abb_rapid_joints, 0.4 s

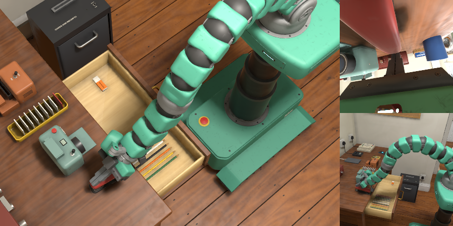R joints 2 23 -7 23 19 -12 0, 790 19 183, 81 -8 -58, 10 99 1, 0. Torso joints 370. Camera 1006 488 1838, -30 -28 -91, -76 65 5
MoveAbsJ [1.9,22.8,-7.5,23.4,18.7,-12.2,0.2], vmax, fine, tool0;
g_MoveTo 0.1;
Set_torso [370.3];

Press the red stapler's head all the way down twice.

MoveAbsJ [2.1,22.7,-7.4,23.3,18.6,-11.7,0.0], vmax, fine, tool0;
g_MoveTo 5.0;
